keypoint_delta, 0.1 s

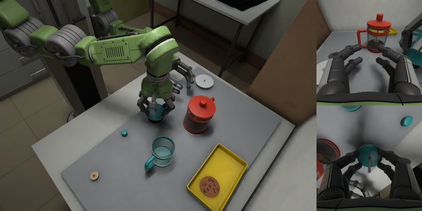R 11 519 364, 0 100 0, -99 0 13, 40, tips 18 -28 146, 18 27 146, -18 29 146, -18 -27 146. L 117 515 468, 53 24 -81, -84 0 -55, 36, tips 18 26 146, 18 -26 146, -18 -25 146, -18 26 146. Base. Camera 600, 3 81 59, 100 -4 0

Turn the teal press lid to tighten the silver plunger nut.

R500501500492500513507500485t500504500i500495500m500496500r500505500 L500500500t500499500i500501500m500500500r500500500 B500500500
